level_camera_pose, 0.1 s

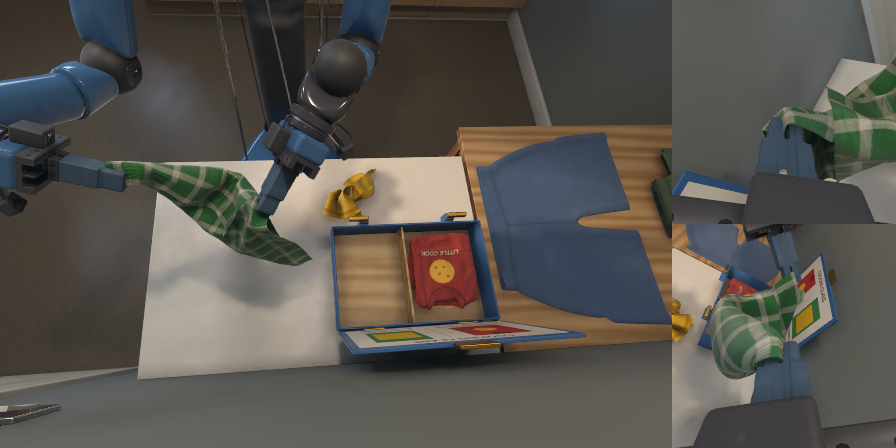R -277 456 211, 94 32 -9, 15 -66 -73, 2. L -72 496 195, -47 50 -72, -40 61 69, 2. Base. Camera 947, 7 95 31, 100 -7 0
R431614303594532491515434427002 L482624299453550428460561569002 B500500500

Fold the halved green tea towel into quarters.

R430621302595531490510444418000 L483616298463553424466569564000
